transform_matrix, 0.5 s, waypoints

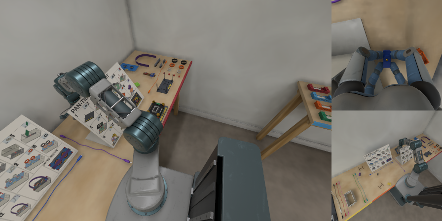R 563 -284 34, -1 0 -100, 55 -84 0, 27, tips 0 -23 156, 24 0 157, 0 23 157, -23 0 156. Base. Head -74 50. Camera -39 89 749, 17 -61 -77, -96 -27 0
matrix: 0.838 0.545 -0.006 0.563 0.545 -0.838 0.001 -0.284 -0.004 -0.004 -1.000 0.034; gripper: 0.027; thumb: 0.000 -0.023 0.156; index: 0.024 0.000 0.157; middle: 0.000 0.023 0.157; ring: -0.023 0.000 0.156
base: 0.000 0.000 0.000
head: -1.299 0.878

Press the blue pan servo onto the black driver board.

matrix: 0.838 0.545 -0.005 0.570 0.545 -0.838 0.001 -0.284 -0.004 -0.004 -1.000 0.102; gripper: 0.012; thumb: 0.000 -0.006 0.147; index: -0.003 0.000 0.142; middle: 0.000 -0.003 0.141; ring: 0.003 0.000 0.141
